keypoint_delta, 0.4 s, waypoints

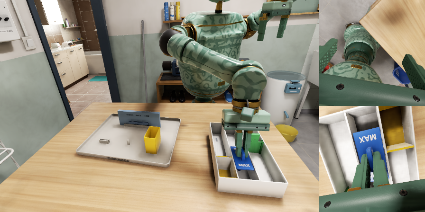R 213 353 374, -4 97 -26, -99 1 17, 7. L 445 91 743, 0 100 0, -89 0 -45, 110. Base. Camera 424, -3 45 89, 100 7 0

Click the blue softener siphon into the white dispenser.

R500510500493500501507500499 L500500500 B500500500
